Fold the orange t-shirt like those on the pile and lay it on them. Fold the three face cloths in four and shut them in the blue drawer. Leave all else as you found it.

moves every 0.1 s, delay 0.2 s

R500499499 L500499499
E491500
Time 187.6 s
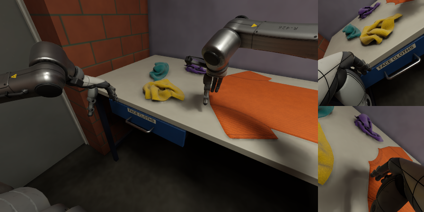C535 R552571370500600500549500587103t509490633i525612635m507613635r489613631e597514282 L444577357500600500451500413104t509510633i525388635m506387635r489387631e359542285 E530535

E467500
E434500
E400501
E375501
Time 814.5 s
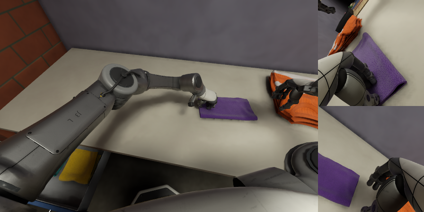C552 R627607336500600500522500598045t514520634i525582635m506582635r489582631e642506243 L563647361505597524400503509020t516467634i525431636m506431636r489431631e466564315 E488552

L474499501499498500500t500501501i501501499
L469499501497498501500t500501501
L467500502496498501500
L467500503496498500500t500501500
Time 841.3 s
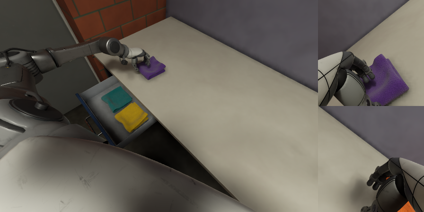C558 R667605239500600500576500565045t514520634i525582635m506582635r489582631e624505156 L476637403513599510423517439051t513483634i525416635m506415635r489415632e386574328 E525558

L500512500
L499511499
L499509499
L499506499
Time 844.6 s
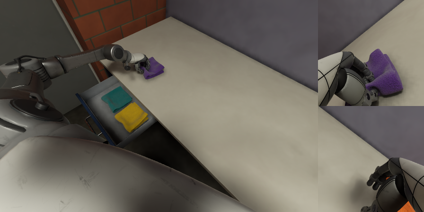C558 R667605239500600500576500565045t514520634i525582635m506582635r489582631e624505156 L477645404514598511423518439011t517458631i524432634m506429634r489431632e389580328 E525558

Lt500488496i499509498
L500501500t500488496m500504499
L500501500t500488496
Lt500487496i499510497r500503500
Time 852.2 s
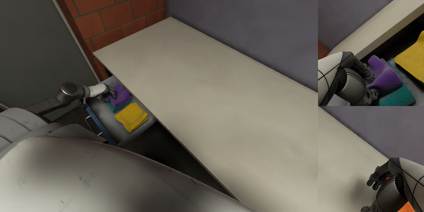C558 R667605239500600500576500565045t514520634i525582635m506582635r489582631e624505156 L426665364515598514427520435009t517458633i525433636m507432636r488435632e361586275 E525558

L498502498498500502500t501483494
L498501498t500490496i499509497m500504498r500501499
L498499498t499501500i500503499m501502500r500498499
L498499497t498510501i501496500m501497500r501493499
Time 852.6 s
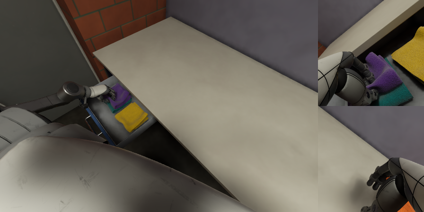C558 R667605239500600500576500565045t514520634i525582635m506582635r489582631e624505156 L425666363512599511426516434010t517459633i524434636m506433635r488436632e360583277 E525558

L498499497t499507501i500499500m501500500r501496499
L498499497t499509501i500496500m500497500r500494500
L497499498t499504500i500499500m499499500r500499500
L497499498t499506500i500496500m499495500r500496500
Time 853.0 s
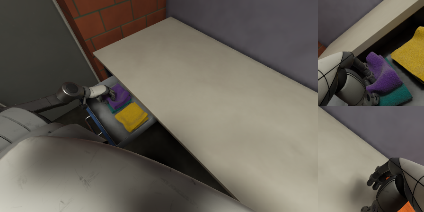C558 R667605239500600500576500565045t514520634i525582635m506582635r489582631e624505156 L425666362512599511426516434021t515468634i525431636m507431636r489430631e360583276 E525558

L498499497t500500499i500499500m500499500r500499500
L498498497t500502500i500496500m500497500r500496500
L498498498t500500499i500499500m500499500r500498500
L498498498t499504500i500495500m500495500r500495500
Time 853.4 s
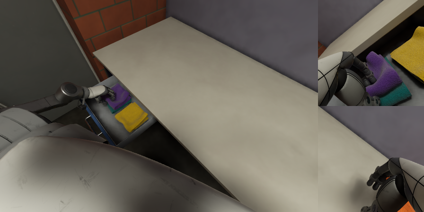C558 R667605239500600500576500565045t514520634i525582635m506582635r489582631e624505156 L424665361512599511426516434028t515472634i525428636m506427636r489427631e360583275 E525558

L498499497t500501500i500499500m500499500r500499500
L498499497t499504501i500496500m500496500r500496500
L498499498t499506500i500494500m500494500r500494500
Lt499508500i500492500m500492500r500492500
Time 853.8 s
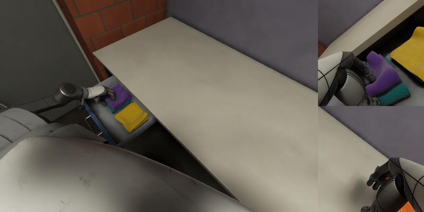C558 R667605239500600500576500565045t514520634i525582635m506582635r489582631e624505156 L423665361512599511426516434036t514475634i525423636m506423636r489422631e359582274 E525558

Lr500495500
hold
Lt500501500
hold
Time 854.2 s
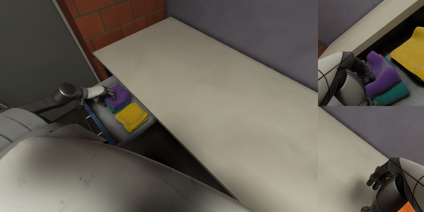C558 R667605239500600500576500565045t514520634i525582635m506582635r489582631e624505156 L423665361512599511426516434050t513482634i525416636m506416636r489416631e359582274 E525558

hold
L500495499
L500490499
L500483500500500499500
L500479500501500499500t500499500i500501500
L500476499501500499500
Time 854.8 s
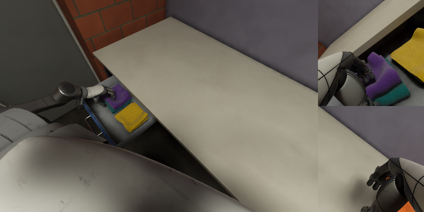C558 R667605239500600499576500565045t514520634i525582635m506582635r489582631e624505156 L423662361512599511426516434050t513482634i525416636m506416636r489416631e358579274 E525558

L498475498501500498500t500498500i500502500m500502500r500502500
L494471491503500497500t500496499i500502499m500502499
L489469482504500496500t500499500i500502500m500502500r500501500e494495464
L485476475504500495500t500498500i500502500m500501500r500502500
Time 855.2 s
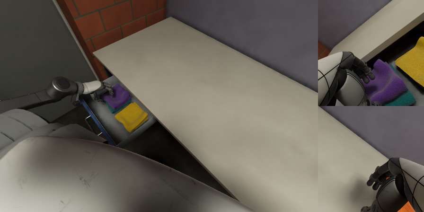C558 R667605239500600499576500565045t514520634i525582635m506582635r489582631e624505156 L422650359515598513427520435046t514480634i525418635m506417635r489417631e355572271 E525558

L483486471504500495500t500493500i500504500m500502500r500503500
L480494467505500494500t500498500i500502500m500503500
L478499464505500494500t500498500i500502500m500502500r500504500
L477502461505500494500t500492498i500506499m500504499
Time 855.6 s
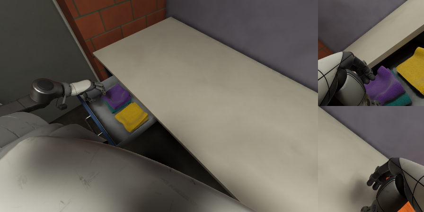C558 R667605239500600500576500565045t514520634i525582635m506582635r489582631e624505156 L416643350521596519428528436040t514476634i525421635m506419635r489420631e356576249 E525558

L476502460505500494500t500498500i500503500m500503500
L477502462505500494500i500501500m500501500r500502500
L479504465505500494500t500497500i500502500m500502500r500503500e525518457
L480510468504500495500t500501500i500501500m500501500r500501500
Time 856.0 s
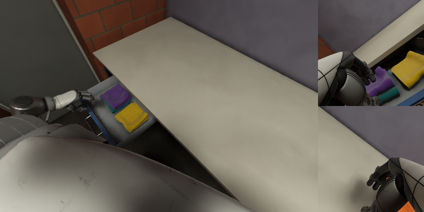C558 R668605240500600500576500565045t514520634i525582635m506582635r489582631e624505157 L406643332530591527432540439033t515473634i525425635m506423635r489423631e364584225 E525558

L482516470503500496500i500499500m500501500r500502500
L483523473503500496500t500496500i500502500m500502500
L485528476503500496500t500501500i500501500m500501500
L490528483502501496500i500499500r500501500
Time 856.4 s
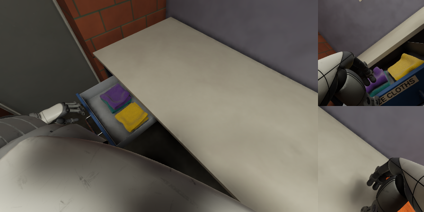C558 R667605240500600500576500565045t514520634i525582635m506582635r489582631e624505157 L399647321535588532434548442032t515473634i525425635m506424635r489425631e374591212 E525558

L496526490502501497500t500495499i500503499m500502499
L501524498t500500501i500501500m500501500
L506521505t500499500i500501500
L507516507t500492498i499504499m500503499
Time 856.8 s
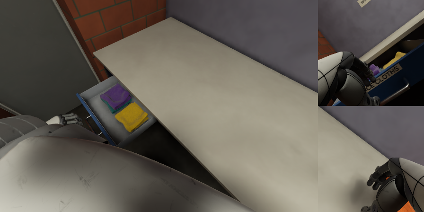C558 R668605240500600500576500565045t514520634i525582635m506582635r489582631e624505157 L396658315540584536437554444027t515470633i525428635m506426635r489427631e379598212 E525558

L507510507t500499500i500499500m500499500
L504505504t500494499i500502500m500501500
Lt499506501i501498501
Lm500501501
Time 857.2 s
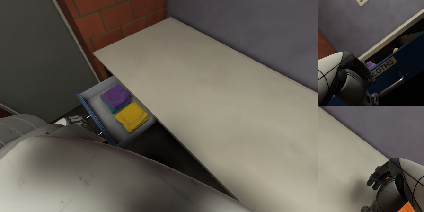C558 R667605240500600500576500565045t514520634i525582635m506582635r489582631e624505157 L399664317540585535436553444023t516467633i524429634m506427634r489427631e380602214 E525558

Lt499505501
hold
L500500501
hold
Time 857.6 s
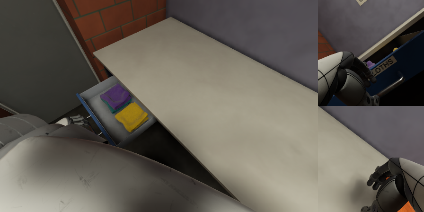C558 R667605240500600500576500565045t514520634i525582635m506582635r489582631e624505157 L399664318540585535436553444027t515471634i525428635m506428636r489427631e380601215 E525558

L501501501
hold
hold
hold
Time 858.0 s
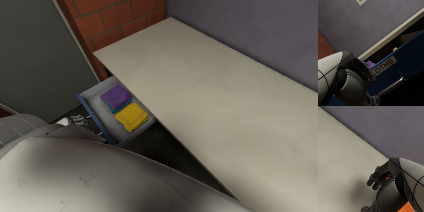C558 R667605240500600500576500565045t514520634i525582635m506582635r489582631e624505157 L399665318540585535436553444027t515471634i525428635m506428636r489427631e380602215 E525558

L501502502
L502505503
L503509503
L504511504
L505511505
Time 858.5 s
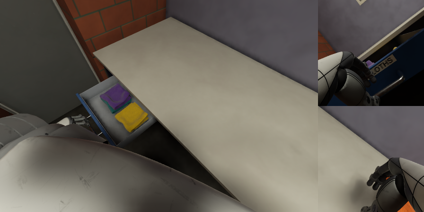C558 R667605240500600500576500565045t514520634i525582635m506582635r489582631e624505157 L400667319540585535436553444027t515471634i525428635m506428636r489427631e381603216 E525558

L506511505e507511505
L505512504e507511505
L505511504
L504509504
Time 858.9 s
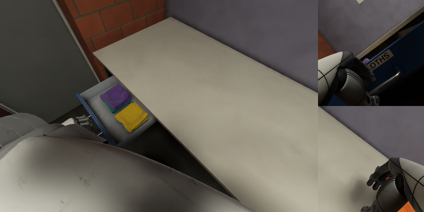C558 R667605240500600500576500565045t514520634i525582635m506582635r489582631e624505157 L402672321540585535436553444027t515471634i525428635m506428636r489427631e383607218 E525558

L502507503
Lm500499500
L501501501
Lt500498500i500501500m500501500r500502500
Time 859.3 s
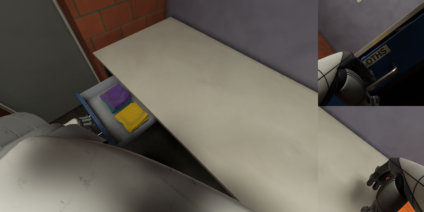C558 R668605240500600500576500565045t514520634i525582635m506582635r489582631e624505157 L404675322540585535436553444026t515471634i525428635m506430635r489427631e384609220 E525558

Li499500500m500499500r500503500
Lt501492498i499504499m500501500r500503500
L500500500t501485496i499508498m500503499
Lt502480494i499511497m500505499
Lt501485496
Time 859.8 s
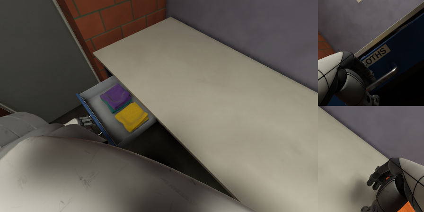C558 R667605240500600500576500565045t514520634i525582635m506582635r489582631e624505157 L404675322540585535436553444019t516466633i524430635m506431634r489430631e384609220 E525558

Lt499494498i500503499r500506500
Lt500492498i500503500m500502500
Lt500492497m500502500
Lt500490496i500505499m500503499r500503500
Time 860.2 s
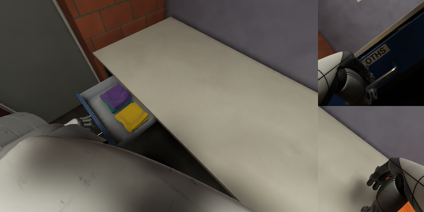C558 R668605240500600500576500565045t514520634i525582635m506582635r489582631e624505156 L404675322540585535436553444003t518456631i524439632m506436634r489433631e384609220 E525558

Lt500489496m500504499r500503500
Lt500489496i499505498r500503500
Lt500489496
Lt500488496i499506499m500502500r500502500
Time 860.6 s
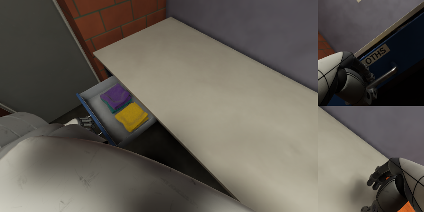C558 R668605240500600500576500565045t514520634i525582635m506582635r489582631e624505156 L404675322540585535436553444000t518455631i524440633m506440633r489438632e384609220 E525558

Lt500488496
Lt500488495r500502500
Lt501486495i499507498m500502500r500503500
Lt501486495r500504499
Lt501486494m500502499
Lt501485494i499508497m500503499r500504498
Lt501485494
L501499501t501485494m500502500r500503499
L504499504t501484494r500502499
L509498508t501484494
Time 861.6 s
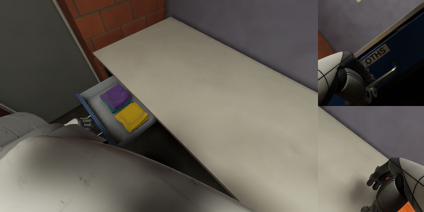C558 R668605240500600500576500565045t514520634i525582635m506582635r489582631e624505156 L404675322540585535436553444000t518455632i523442634m506443633r489441631e384609220 E525558

L515498514t501484493m500502499
L519499518t501483493
L521499519t501483493
L521498519t501484494m500501500
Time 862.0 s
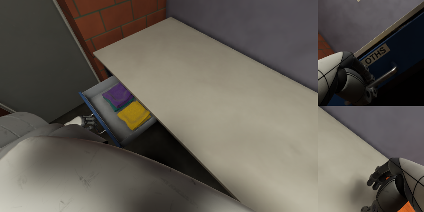C558 R668605240500600500576500565045t514520634i525582635m506582635r489582631e624505157 L410675327540585535436553444000t518454632i523443634m506444633r489442631e385611223 E525558

L520498518t501484494r500501500
L519499517t501484493
L518499517t501484493i500507497m500502499
L518499516t501484493i500508497
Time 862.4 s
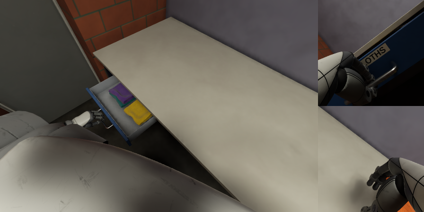C558 R668605240500600500576500565045t514520634i525582635m506582635r489582631e624505156 L418676335540585535436553444000t518454632i523443634m506444633r489442631e385614228 E525558

L518499516t501484493
L517498515t501484493
L516498514t501485493r500503499e504507511
L515498514t501485493
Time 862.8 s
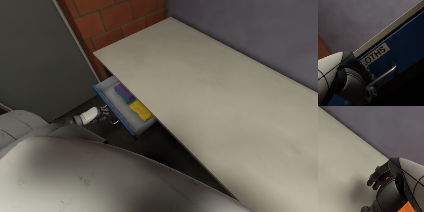C558 R668605239500600500576500565045t514520634i525582635m506582635r489582631e624505156 L426676341540585535436553444000t518453632i525443634m506445633r489442631e386617233 E525558

L515499514t501484493
L514499513t501484493
L514499512t501484493
L513499512t501484493
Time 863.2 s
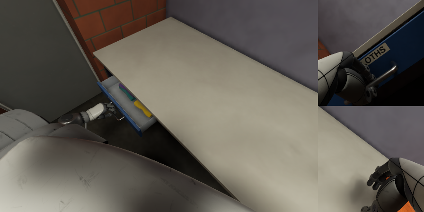C558 R667605240500600500576500565045t514520634i525582635m506582635r489582631e624505156 L432676347540585535436553444000t518453632i525443634m506445633r489444631e387620238 E525558

L512498511t501484493
L512498510t501484493
L511498510t501484493
L511499510t501484493
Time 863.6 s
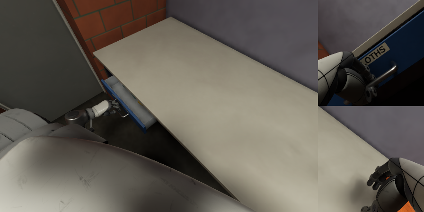C558 R667605239500600500576500565045t514520634i525582635m506582635r489582631e624505156 L438676352540585535436553444000t518453632i525444634m506445633r489444631e388621243 E525558

L510499509t500484493
L509498508t501486494
L508499507t501486494
L507499507t501485494
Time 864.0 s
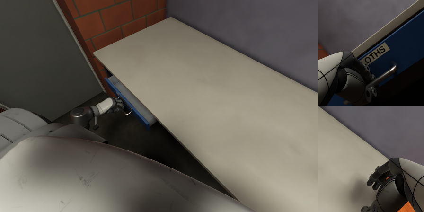C558 R667605239500600500576500565045t514520634i525582635m506582635r489582631e624505156 L442676356540585535436553444000t518454632i525444634m506445633r489445631e389622247 E525558

L507498506t501485494
L507498506t501485494
L506499506t501485494
L506499505t501485494
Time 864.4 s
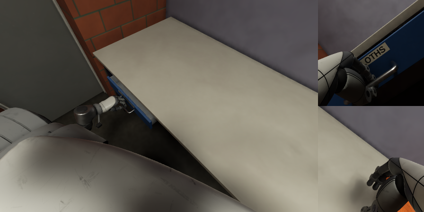C558 R667605239500600500576500565045t514520634i525582635m506582635r489582631e624505156 L445676358540585535436553444000t518454632i525444634m506445633r489445631e389623250 E525558

L505498505t501485494
L505498505t501485494
L505499504t501485494
L504499503t501485494
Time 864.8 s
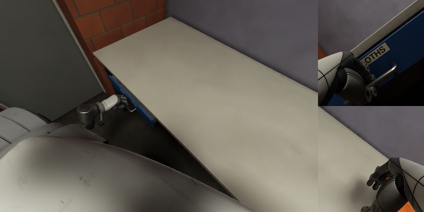C558 R667605239500600500576500565045t514520634i525582635m506582635r489582631e624505156 L447676361540585535436553444000t518454632i525444634m506445633r489445631e390624252 E525558

L503498503t501485494
L503498503t501485494
L502499502t501485494
L501499501t501485494
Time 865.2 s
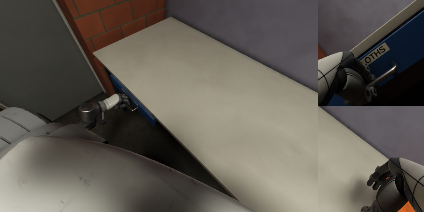C558 R667605239500600500576500565045t514520634i525582635m506582635r489582631e624505156 L449676362540585535436553444000t518453632i525444634m506445633r489445631e390624254 E525558

Lt501485494
Lt501485494
Lt501485494
Lt501485494
L500498500t501485494
L501498501t501485493
Lt501485493
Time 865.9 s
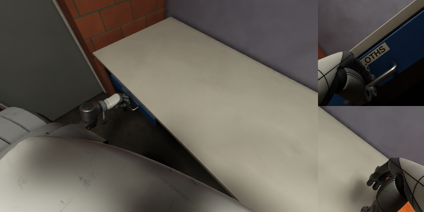C558 R667605239500600500576500565045t514520634i525582635m506582635r489582631e624505156 L450676363540585535436553444000t518453632i525443634m506445633r489445631e390624255 E525558

L502499501t501485493
L502498501t501485494
L502498501t501485494
L501498501t501485494
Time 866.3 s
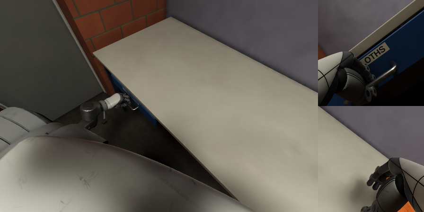C558 R667605239500600500576500565045t514520634i525582635m506582635r489582631e624505156 L450676363540585535436553444000t518453632i525443634m506445633r489445631e391625255 E525558

L501498501t501485494
L502499502t501485494
Lt501484494e503502501
Lt501484494m500502500
Lt501484494
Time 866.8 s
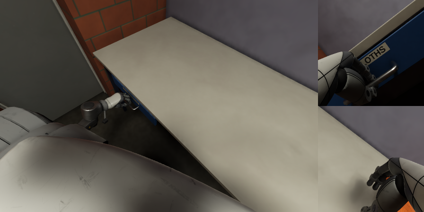C558 R668605239500600500576500565045t514520634i525582635m506582635r489582631e624505156 L451676364540585535436553444000t518454632i525444634m506445633r489445630e392625256 E525558

Lt501484493
Lt501484493i498508497
Lt501484493
Lt501484494
L500498500t500490496i499504499m500499500r500498500
Lt500502500i500496501m500494501r500493501
L500498500t498509501i501491501m500491501r500490501
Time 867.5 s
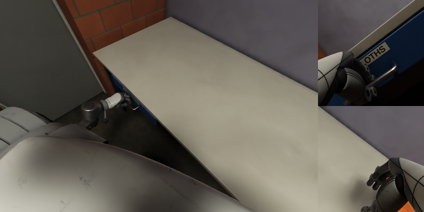C558 R667605239500600500576500565045t514520634i525582635m506582635r489582631e624505156 L451676364540585535437553444000t518454633i524444634m506446634r489445630e392625256 E525558

Lt498510501m500491501
Lt499508501m500495501
Lt499503501m500494502r500498500
Lt499503501i500496501m500490502r500496500
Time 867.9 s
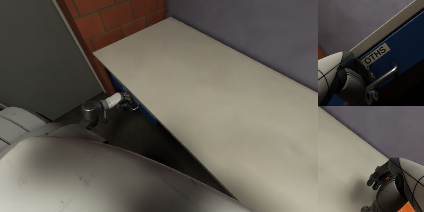C558 R667605239500600500576500565045t514520634i525582635m506582635r489582631e624505156 L451676364540585535437553444012t516465634i525435635m506439634r489435631e392625256 E525558

L499500499t500502500m500490501
Lm500489501
Lm500490502
Lm500490503
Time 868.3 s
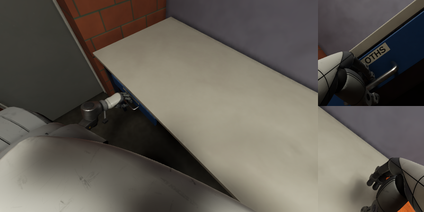C558 R667605240500600500576500565045t514520634i525582635m506582635r489582631e624505156 L451676364540585535437553444017t516467634i525432636m506435634r489432631e392625255 E525558

Lt500501500m500489503r500499500
Lt499503500i500497499m500485502r500496500
Lm500484502
Li500497500m500483503
Lt500501500
Lt499504500i500497500m500480503r500497500
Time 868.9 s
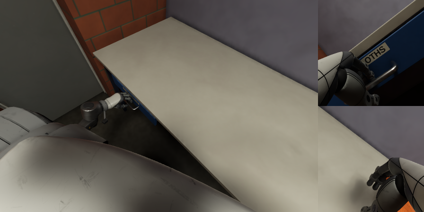C558 R668605240500600500576500565045t514520634i525582635m506582635r489582631e624505156 L451676364540585535437553444023t515470634i525429635m506433633r489428631e392625255 E525558

Lm500479503
Lm501478503
Lt500501500m501477503
Lm501477503
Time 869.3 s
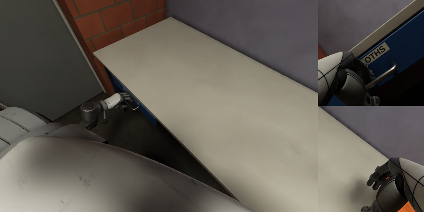C558 R668605240500600500576500565045t514520634i525582635m506582635r489582631e625505156 L450676363540585535437553444029t515473634i525426635m507430633r489425631e392625255 E525558

Lm500476503
Lm500476504
Lm500475504
L503496502m500474504
L503493502i500499500m500473504
L502490501
L501488500m501473503
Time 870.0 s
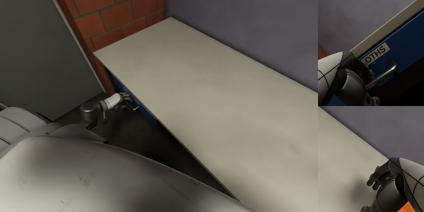C558 R668605240500600500576500565045t514520634i525582635m506582635r489582631e625505157 L450675363540585536437553444030t515473634i525426635m506428635r489425631e391625255 E525558

L499487499
L498487497t500501500m501476501r500499500
L496487496
L494486494t500502500i500498500r500497500
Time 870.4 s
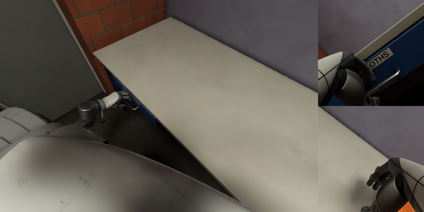C558 R668605240500600500576500565045t514520634i525582635m506582635r489582631e624505156 L449670362540585536437553444036t515474634i525425635m507418637r489424631e387622253 E525558

L492486492499500501500t500503500i500497500
L489487490t499504500i500495500r500496500
L484487486498500502500t499505500i500495500m499508499r500496500
L480486483498500502500t499507500i500493500m499512499r500493500
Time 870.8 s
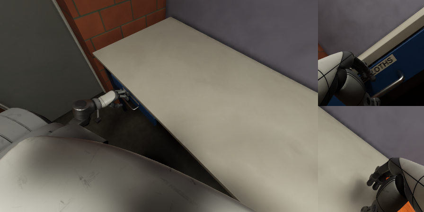C558 R667605239500600500576500565045t514520634i525582635m506582635r489582631e624505156 L444664358539585535436552443050t514477634i525421635m507401637r489420631e381617250 E525558

L481484483498501502500m500512499
L483482484497501502500e481477489
L485478486497500503500t499505500i500495500m500499499r500495500
L486475488496500504500t500502500i500499501m500500499r500499500
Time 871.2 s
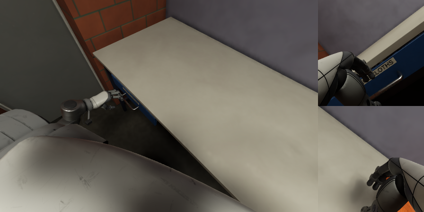C558 R667605239500600500576500565045t514520634i525582635m506582635r489582631e624505156 L437658352536588532434548442052t513483634i525415635m507414636r489415631e373607246 E525558

L487471489496500504500t499504500i500496500m500496500r500496500
L488469490496500504500t500501500i500499500m500499500r500499500
L491473492497501503500t499504500i500496500m500496500r500495500
L495480494498501502500t499507500i500493500m500494500r500493500
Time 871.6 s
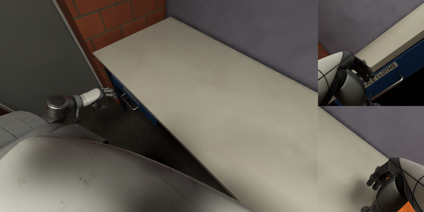C558 R668605239500600500576500565045t514520634i525582635m506582635r489582631e624505156 L431645346529592526431539439059t512487634i525411635m507411635r489411631e361589246 E525558

L497489497499500501500t499507500m500493500r500493500
L499496499
hold
hold
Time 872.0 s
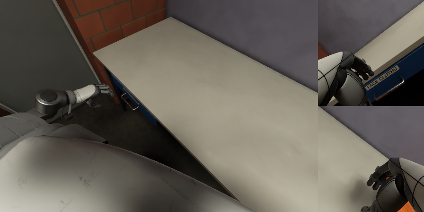C558 R667605240500600500576500565045t514520634i525582635m506582635r489582631e624505156 L430641345528593525431537438073t511493634i525405635m507404635r488404631e357581247 E525558

hold
hold
L499499499
L498499498
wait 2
